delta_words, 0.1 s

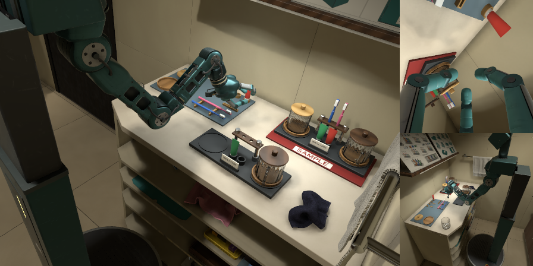R 237 684 1085, 77 49 40, 25 -82 51, 32, tips 0 -24 152, 21 12 153, -21 12 152. Base. Camera 821, 5 63 77, 100 -8 0

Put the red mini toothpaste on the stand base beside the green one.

R right 3 away 14 tipaway 13 cw 8 tipleft 7 open 1t500500501i500500500m500500500 B500500500
